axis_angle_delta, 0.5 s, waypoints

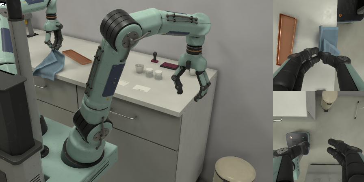R 385 -475 182, 0 0 -100, -5 -100 0, 58, tips 0 -41 177, 15 39 178, -15 39 178. L 603 500 120, -3 0 -100, -100 0 3, 0, tips 0 8 174, 15 -8 177, -15 -6 176. Camera -684 -843 766, 77 44 -46, 51 -86 2

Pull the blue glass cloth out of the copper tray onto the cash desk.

right position: 0.0 0.0 0.0; rotation: 0.60 0.79 -0.07 0.1; gripper: 5.8; thumb: 0.0 0.0 0.0; index: 0.0 0.0 0.0; middle: 0.0 0.0 0.0
left position: 4.1 0.0 -3.6; rotation: 0.09 1.00 -0.01 2.8; thumb: 0.0 -1.0 -0.4; index: 0.0 0.9 -0.4; middle: 0.0 0.7 -0.3
